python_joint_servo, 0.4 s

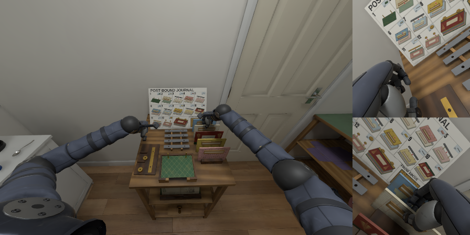R joints 68 5 -64 55 47 -57 18, 713 28 120, 5 2 -100, 88 47 5, 5, tips 15 34 125, 21 55 125, 4 52 125, -12 51 122, -28 53 109. L joints 27 60 -34 117 31 -79 61, 522 345 116, 5 1 -100, -94 -34 -5, 15, tips 17 -25 106, 17 -68 108, 6 -43 74, -10 -40 66, -21 -39 59. Torso joints 758. Base. Camera 132 28 631, 74 25 -63, 32 -95 0
right.servo_j([1.189, 0.091, -1.125, 0.953, 0.818, -0.988, 0.315])
right.gripper.move(0.005)
right.move_thumb(0.015, 0.034, 0.125)
right.move_index(0.021, 0.055, 0.125)
right.move_middle(0.004, 0.052, 0.125)
right.move_ring(-0.012, 0.051, 0.122)
right.move_little(-0.028, 0.053, 0.109)
left.servo_j([0.479, 1.056, -0.587, 2.049, 0.541, -1.384, 1.069])
left.gripper.move(0.015)
left.move_thumb(0.017, -0.025, 0.106)
left.move_index(0.017, -0.068, 0.108)
left.move_middle(0.006, -0.043, 0.074)
left.move_ring(-0.010, -0.040, 0.066)
left.move_little(-0.021, -0.039, 0.059)
torso.move(0.758)
base.move(0.000, 0.000, 0.000)

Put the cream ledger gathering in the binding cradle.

right.servo_j([1.253, 0.087, -1.088, 0.948, 0.903, -1.069, 0.220])
right.gripper.move(0.000)
right.move_thumb(0.020, 0.074, 0.103)
right.move_index(0.019, 0.029, 0.114)
right.move_middle(0.005, 0.043, 0.119)
right.move_ring(-0.011, 0.043, 0.119)
right.move_little(-0.028, 0.050, 0.109)
left.servo_j([0.478, 1.056, -0.587, 2.051, 0.541, -1.383, 1.070])
left.gripper.move(0.016)
left.move_thumb(0.018, -0.025, 0.106)
left.move_middle(0.006, -0.043, 0.075)
left.move_ring(-0.010, -0.040, 0.065)
